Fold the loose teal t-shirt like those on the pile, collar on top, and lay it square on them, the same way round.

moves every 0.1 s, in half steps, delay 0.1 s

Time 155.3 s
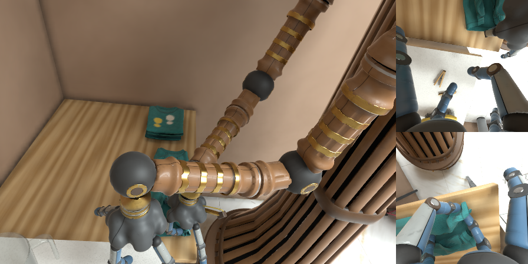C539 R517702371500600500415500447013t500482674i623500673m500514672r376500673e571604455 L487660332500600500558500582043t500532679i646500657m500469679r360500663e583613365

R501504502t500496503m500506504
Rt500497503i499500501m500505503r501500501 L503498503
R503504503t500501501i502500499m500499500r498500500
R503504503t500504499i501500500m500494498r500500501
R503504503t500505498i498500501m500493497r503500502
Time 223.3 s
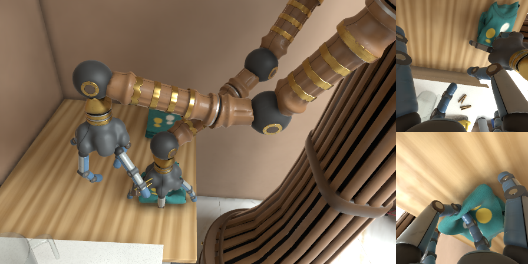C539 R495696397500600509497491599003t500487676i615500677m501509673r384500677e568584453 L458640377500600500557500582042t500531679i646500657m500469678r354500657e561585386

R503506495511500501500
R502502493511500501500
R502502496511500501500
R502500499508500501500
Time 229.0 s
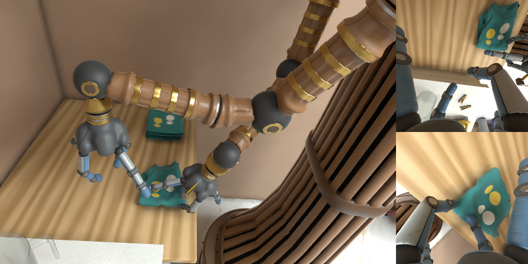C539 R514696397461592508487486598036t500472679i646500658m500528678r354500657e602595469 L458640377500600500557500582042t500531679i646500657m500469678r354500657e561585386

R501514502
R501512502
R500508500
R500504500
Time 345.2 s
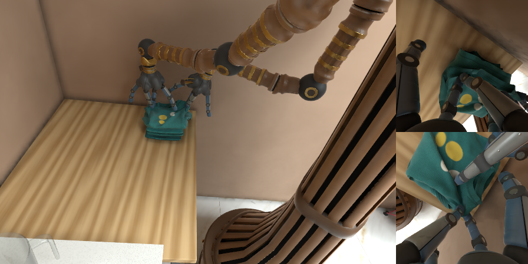C539 R512677527466594509515496599000t500494682i616500677m500513683r377500675e633613482 L468679522507600502524496597000t500506681i615500677m500493683r384500677e542583456

L500490497
L503494497
Lt500500497i509500496m500502497r492500496
Li518500491m500501496r482500490
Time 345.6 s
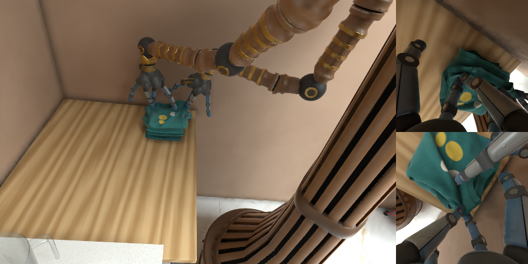C539 R512677527466594509515496599000t500494682i616500677m500513683r377500675e633613482 L468677521507600502524497597000t500507681i617500676m500492683r383500677e543583456

Lt500499498i522500488r478500487
Lt500494497i517500489m500508494r482500488
Lt500490494i503500497m500517490r496500497
Lt500493496i499500501m500514492r503500502
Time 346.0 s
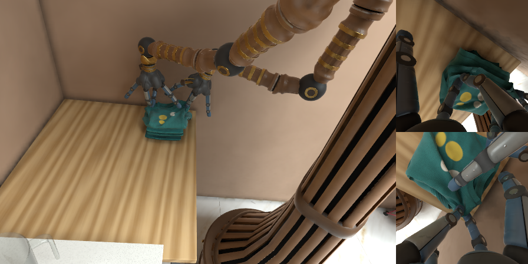C539 R512677527466594509515496599000t500494682i616500677m500513683r377500675e633613482 L468678521507600502524497597000t500506679i638500664m500491681r361500664e542583456

Li495500503r505500504
Lt500492496i494500504m500515491r506500504
Li496500502r505500503
Lt500493496i495500503m500514492
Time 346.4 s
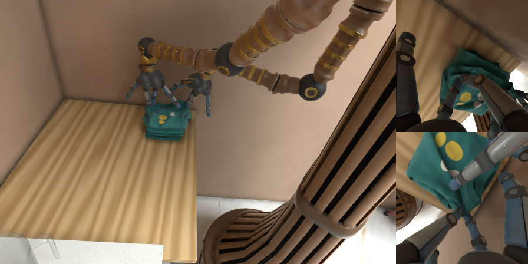C539 R512677527466594509515496599000t500494682i616500677m500513683r377500675e633613482 L468678522507600502524497597000t500505679i631500669m500491680r370500669e542583456

Lt500495497i497500502m500511494r503500501
Li499500500r499500500
Lt500494497i501500499m500512493
Lt500493496i501500499m500513492r499500500
Lt500494496m500512493
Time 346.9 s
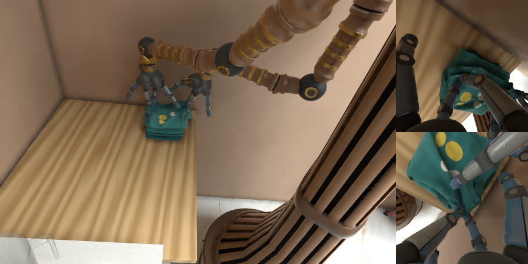C539 R512677527466594509515496599000t500494682i616500677m500513683r377500675e633613482 L468678522507600502524497597000t500506679i630500669m500491680r369500670e542583456

Lt500494497i501500500r499500499
Lt500493496i500500501m500514492r499500499
Lt500492495i498500502m500515491r501500500
Lt500494496m500513493r502500501
Lt500493496i499500500m500514492r503500502
Lt500491495i499500500m500517490r503500502
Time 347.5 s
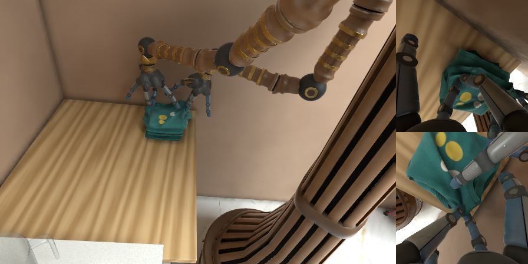C539 R512677527466594509515496599000t500494682i616500677m500513683r377500675e633613482 L468678522507600502524497597000t500505679i628500671m500491680r372500671e542583456

Li498500501m500516490r504500502
Lt500492496i497500502m500515492
hold
Lt500493496m500514492
Lt500495497i502500499m500511494r497500499
Li505500496r494500497
Li506500496m500512493r494500497
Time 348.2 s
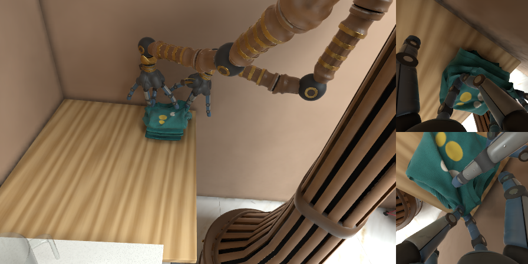C539 R512677527466594509515496599000t500494682i616500677m500513683r377500675e633613482 L468678522507600502524497597000t500506679i626500672m500491681r373500671e542583456

Lt500494496r497500498
Li502500499
Lt500493496m500513492
Lt500491495i497500502m500516490r502500501
L502498499t500492496i499500501m500514492r501500500
R502496499 L501498502t500499498i506500496m500506495r494500496
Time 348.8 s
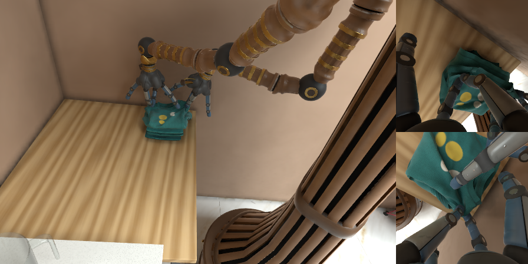C539 R512677527466594509515496599000t500494682i616500677m500513683r377500675e633613482 L468678522507600502524497597000t500506679i630500670m500492680r370500670e542583456

R502494499 L501498504500502500500t500504500i514500490m500499498r486500490
R502494499 L502498506t500511500i514500489m500491499r486500489
R502494499 L501498504500502500500t500505501m500497500r491500492
R500492497 L503498503500502500500t500507500m500493500
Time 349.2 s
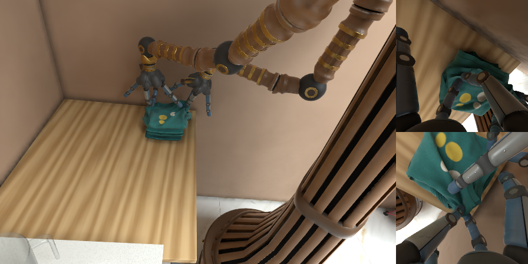C539 R512676527466594509515496599000t500494682i616500677m500513683r377500675e633613482 L468678523507600501525497597008t500514679i643500661m500487679r358500661e541582457

R500492497 L503500503500502500500t500503500i505500496r495500496
R502492499 L501500502500502500500t500508500i505500496m500491500r495500496
R502494499 L500498500500502500500t500503500m500496500
R502494499 L503500500t500507500i501500499m500492500
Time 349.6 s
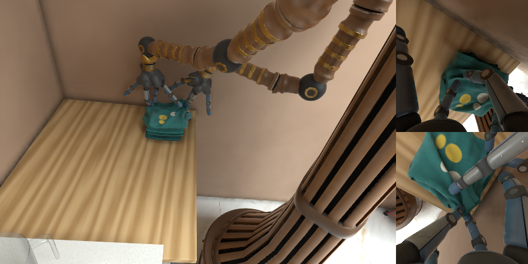C539 R512674527466594509515496599000t500494682i616500677m500513683r377500675e633613482 L468678524508600501527497596020t500520679i646500658m500480679r355500659e540581457

L503500500500502500500t500504500m500496500
R502496499 L503500500t500509500m500491500
R500496497 L502500499500502500500t500504500m500496501
L502500499t500508500m500492500
